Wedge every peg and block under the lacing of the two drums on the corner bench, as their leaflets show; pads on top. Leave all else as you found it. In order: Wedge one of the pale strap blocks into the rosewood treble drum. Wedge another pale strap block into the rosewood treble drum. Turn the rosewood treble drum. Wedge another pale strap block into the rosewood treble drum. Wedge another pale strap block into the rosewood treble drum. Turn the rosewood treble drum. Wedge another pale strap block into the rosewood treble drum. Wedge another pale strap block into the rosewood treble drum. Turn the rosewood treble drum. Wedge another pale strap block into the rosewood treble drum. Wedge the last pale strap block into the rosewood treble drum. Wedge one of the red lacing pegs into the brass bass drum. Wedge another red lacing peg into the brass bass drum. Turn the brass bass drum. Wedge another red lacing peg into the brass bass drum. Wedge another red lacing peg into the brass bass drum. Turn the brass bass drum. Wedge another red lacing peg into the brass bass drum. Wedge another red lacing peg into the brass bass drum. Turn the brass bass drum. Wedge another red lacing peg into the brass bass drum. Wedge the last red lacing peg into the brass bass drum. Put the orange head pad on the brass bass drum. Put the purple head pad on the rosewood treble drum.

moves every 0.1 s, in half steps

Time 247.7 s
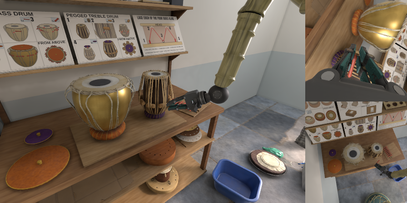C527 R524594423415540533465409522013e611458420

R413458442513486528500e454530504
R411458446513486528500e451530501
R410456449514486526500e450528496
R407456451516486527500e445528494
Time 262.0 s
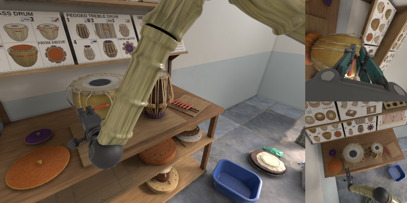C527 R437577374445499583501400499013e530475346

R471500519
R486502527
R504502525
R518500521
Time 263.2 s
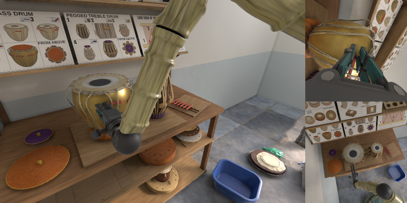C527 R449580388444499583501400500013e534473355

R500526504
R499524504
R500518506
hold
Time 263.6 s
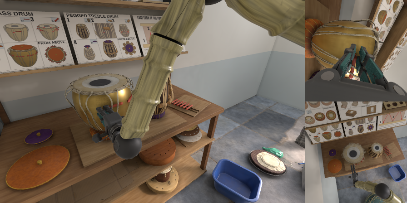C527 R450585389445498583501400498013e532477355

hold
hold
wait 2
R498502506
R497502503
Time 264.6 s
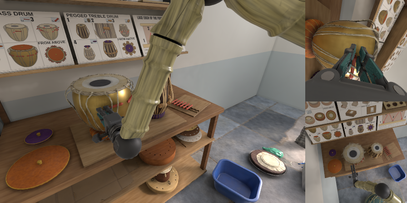C527 R449585389445499583501400499013e532477355

hold
hold
R497500503498500499510
R499500504498500499509
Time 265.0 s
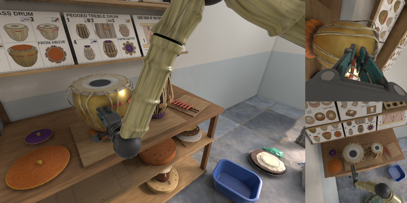C527 R449585389445499583500400499014e532477355

R499500504499500502500
hold
R504498489
R517496470
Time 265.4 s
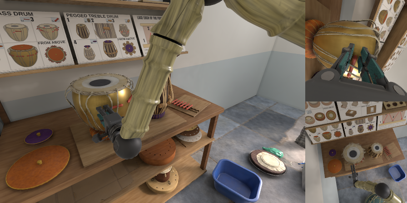C527 R450585389445499583501400500022e532477355

R531496452499502502500e501490485
R536494439497504507500e499494485
R523492443494510517500
R495490466488518532500
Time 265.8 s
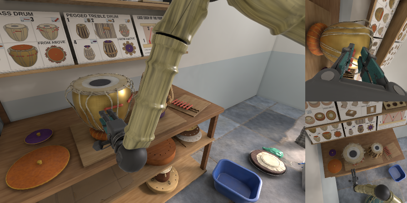C527 R456583376449498586511401504022e532476352

R475492486484524543534
R467492496483528545500
R469490497483528545500
R470488495484526548500
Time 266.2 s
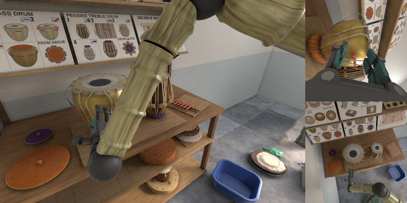C527 R449582375469496595545411511056e528484354

R469490497484526548500e487538501
R468490501483526547500e485526482
R468490501483524545500e487524484
R468490499483524545500
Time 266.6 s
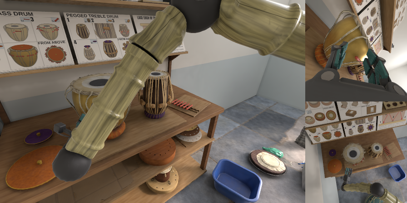C527 R442580375489501599574434509056e525491353

R468492501483526545500
R466492505483526547500e490522486
R467494503483524547500e491516479
R468488501483524545500e492520493
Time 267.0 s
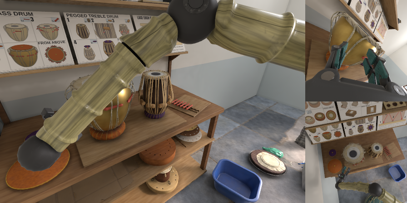C527 R435578376507514599594465499056e523497351

R468492505483524545500
R469494510483524545500
R472494507485522541500
R478494502487518534500
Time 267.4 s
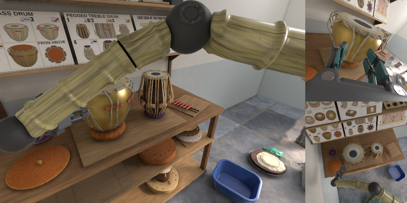C527 R428576377518530594598495483056e522504352

R485496501492512522500
R493498502497504509500
hold
hold
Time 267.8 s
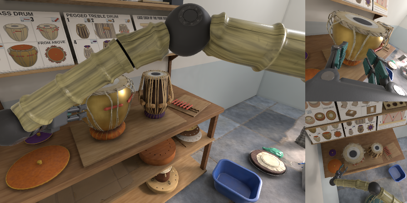C527 R427576377519534592598501480056e522505352

hold
hold
R506508519
R511516538
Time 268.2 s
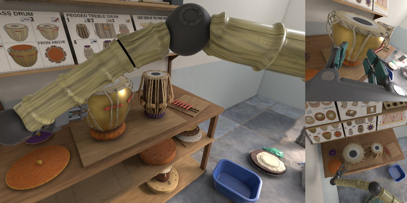C527 R428577380519534592598501480056e522505353

R513518545500498500500
R509516540
R504508523
hold
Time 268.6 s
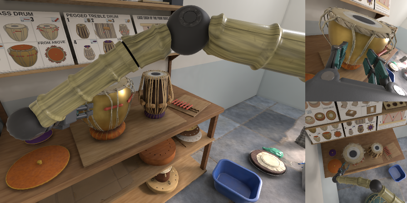C527 R429580387518534592598501481056e523505358

R500500500
R502500501500500500460
R503500503500500500460
R502498501500500500460
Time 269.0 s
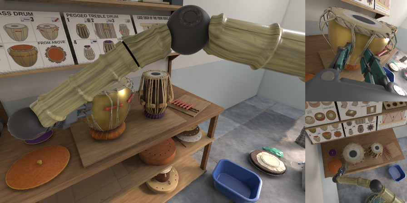C527 R429580387518534592598501481032e524505359

R499498497
hold
hold
R508498496500494500500
R523498496500484500500
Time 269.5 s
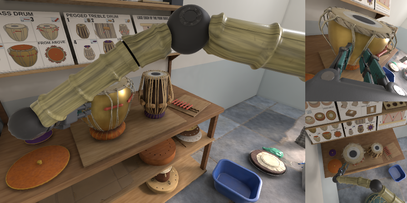C527 R429580387517534592598501481032e524504359

R540500496499474497500
R553498496500466496500
R556500499500466494500
R554500503500468494500
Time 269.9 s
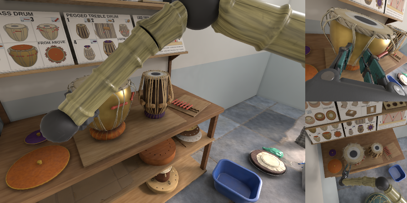C527 R439580387493533594600501507032e533488369

R553500507501468492500
R555500512501468492500
R558500517501468492500
R554500520502468494500
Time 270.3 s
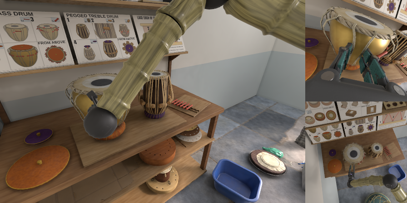C527 R449580388472533590595499530032e543476379

R551502523504468495500
R550502525504468495500
R549502529502468494500e560470552
R547500535502466494500
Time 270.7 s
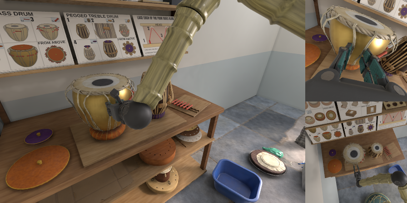C527 R461581393447533578582498557032e556468390

R544500536503466497500
R541500539503468497500
R538500542503468497500
R536498547503466497500
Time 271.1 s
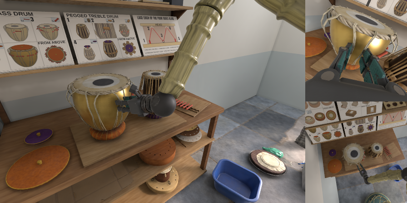C527 R469581400430533563566497575032e572463403

R534500551504466500500
R532500552504466500500
R527500555504466500500e596516568
R523498558504466500500e603526568
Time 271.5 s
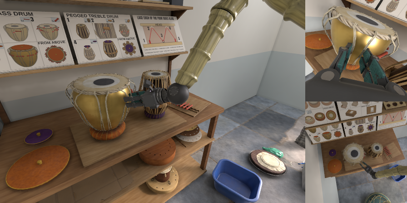C527 R476580410415533541543497590032e593465418

R520500556504470500500e595530561
R515498552504474500500
R509500540504482500500
R506500524
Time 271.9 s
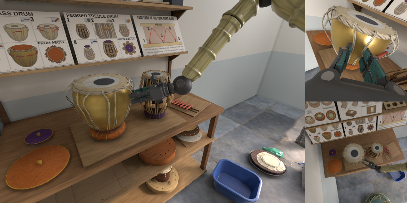C527 R480580419408533520521497598032e612472430

hold
hold
hold
hold
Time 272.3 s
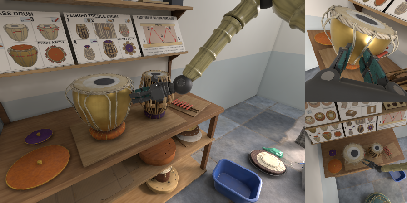C527 R481581421408533518519497598032e613473430

hold
R498498506
hold
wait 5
R498498506504502501524
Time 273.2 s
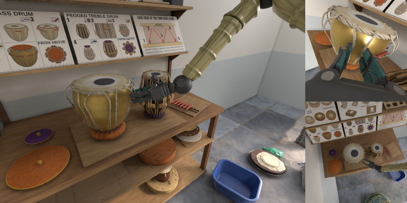C527 R481581421408533518519497598032e613472430

hold
hold
hold
R505496498
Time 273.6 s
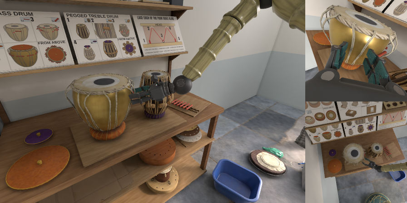C527 R481580421408533519519496598056e613472430

R528490493
R550484491503500499500
R568480489503498497500
R577488493505496493500
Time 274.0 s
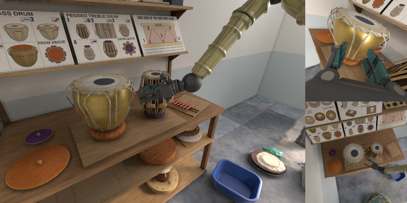C527 R493577420408534519518494598056e621468430

R584512510510492485500
R586534526515486476465
R585544536519484473500
R583548541519484471500e538476489
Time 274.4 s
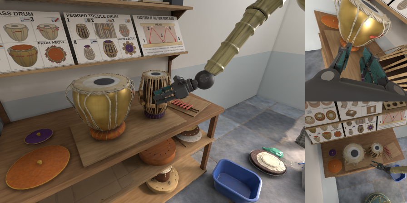C527 R512584425413547515506480598024e634463429

R583548546520486469500e530476488
R582548550520486469500e520476486
R580548555520484469500e510476485
R576548558520484469500e501480485
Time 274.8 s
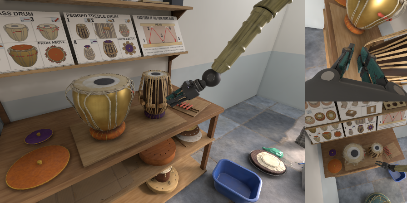C527 R527594435422561514492468594021e640459427

R572548559520484469500
R569548562520486469500
R567548567520486469500
R565546571520484469500
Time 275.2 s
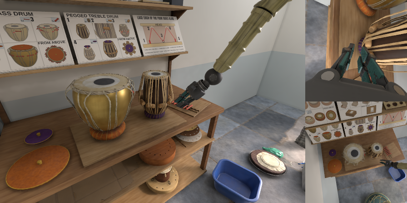C527 R544605450437576516470457585021e639457425

R565546573520484469500
R561544576522486470500
R557542577521486472500
R554542580520484469500
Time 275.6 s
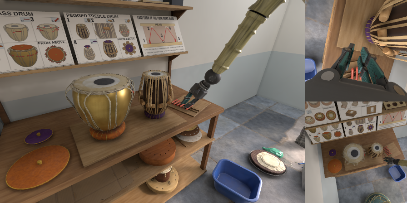C527 R557615467452585521451454574021e632458426

R553542582520486469500
R549540580521486472500
R538532565517488477500
R526520544513492483500
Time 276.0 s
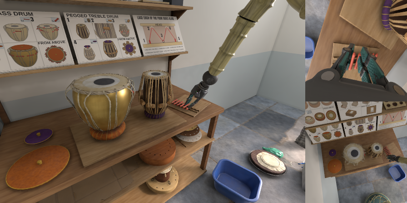C527 R566622481465589528437455563021e621462426

R515510523
hold
hold
hold
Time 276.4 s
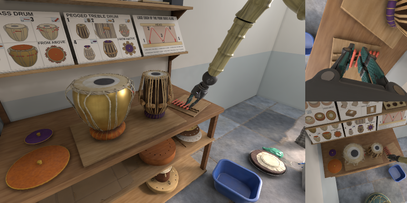C527 R567624484467590530434456561021e617463426

hold
hold
R501498498
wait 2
R494514504
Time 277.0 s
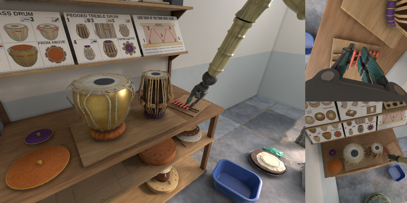C527 R567624484467590530434456561021e616463426

R490530509
R487538512
R486534514
R489530511501502498500
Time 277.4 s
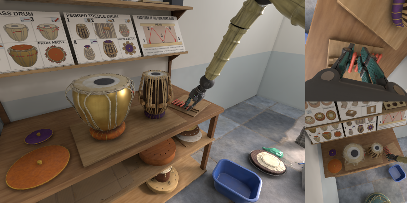C527 R565631487468590530434456561021e613470429

R491526507
R492514504
hold
R501498498
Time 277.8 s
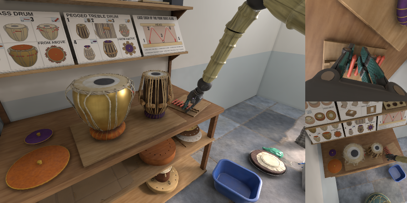C527 R563635488469590530435457562021e609473429

hold
R499498497500500500479
hold
hold
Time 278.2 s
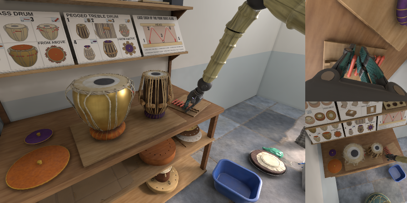C527 R563635488469590530435457562016e609473429

hold
R500494500
R501474498
R498450493501498503500
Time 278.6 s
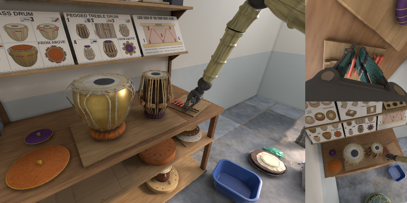C527 R564633488468590530435456562014e611472429

R488436474504496508500
R478436451507494511500e468440454
R464446429511492517500e425444438
R459458416513492522500e415458436
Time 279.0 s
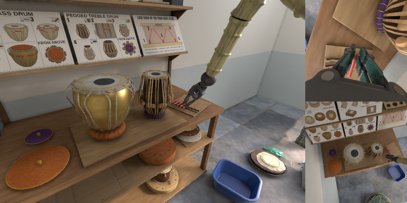C527 R559620478459585533436448557014e605459420

R458464412512492524500
R458466412512490524500
R453466414512488524500
R447464414512488524500
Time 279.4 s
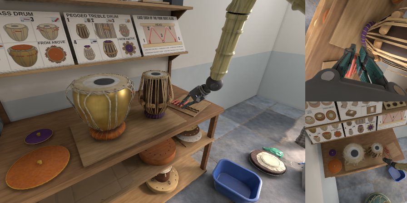C527 R550612459443573537443432547014e590454408

R442462414514490525500e466490470
R442462414514490526500e472494477
R441464418512488526500e473498479
R439464422512488524500e475502482
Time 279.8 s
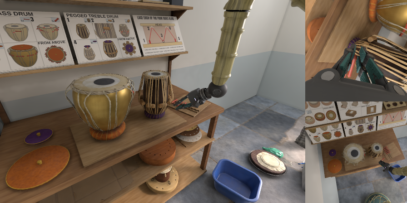C527 R538604441428558538453419535014e582452401

R434462424514488525500
R432460426514488526500
R430460429512488526500
R427460432512490526500e473512486
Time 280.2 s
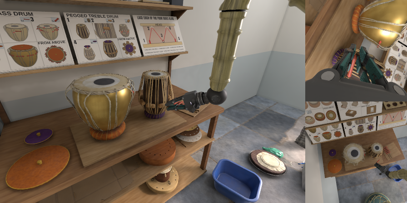C527 R523596425416541537466409523014e575452396

R424462435514488526500e471514487
R420460438514488525500e468516484
R418460440514488525500e466516483
R418460444512488526500
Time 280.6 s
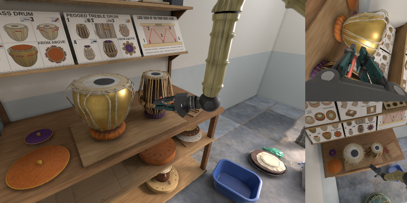C527 R506587411408521533481402512014e569455391

R417460448512490526500
R417462452512490524500
R430468459512490519500
R449476470509492516500
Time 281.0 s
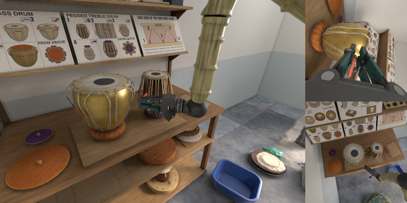C527 R490579401404503527498400502014e561458386

R472486483e490510498
hold
hold
hold
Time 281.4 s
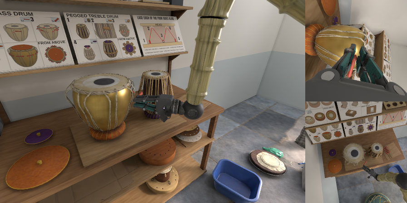C527 R486577399403498525502400501014e559459386

R489498479497500501500
R477498457
R468498450497500501500
R463500456
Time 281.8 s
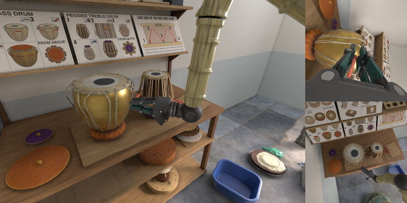C527 R483577393403498525502400502014e556459382

R460500470e487504484
R461500483
R465500496
R470498506
